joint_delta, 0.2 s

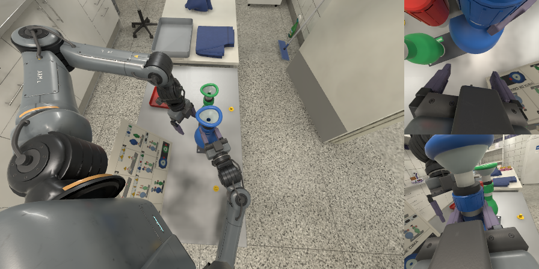R joints -2 -5 -34 102 -38 -14 4, 383 223 955, 33 95 -1, 95 -33 0, 47. L joints 96 82 -109 129 -66 -1 62, 346 322 905, 7 -25 -97, -96 -28 0, 94. Torso joints 399. Base. Head 49 67. Camera 198 44 1508, 25 29 -92, 76 -65 0

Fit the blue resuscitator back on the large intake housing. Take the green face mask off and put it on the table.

R499501500495501506496527 E499500
